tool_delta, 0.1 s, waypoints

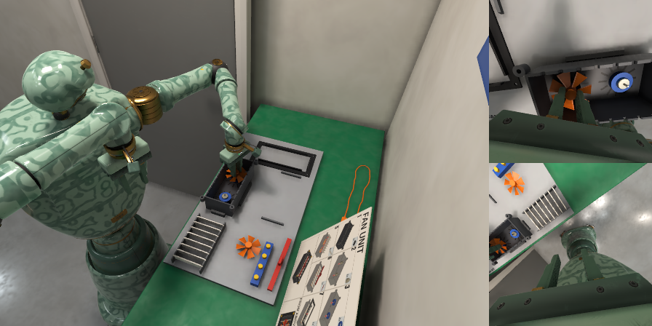R -289 625 547, 1 100 0, -68 1 -73, 40. L -37 851 807, 0 100 0, -67 0 -75, 20. Camera 918, 0 71 71, 100 1 0

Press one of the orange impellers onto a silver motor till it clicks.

R500500500 L499500502499500500512
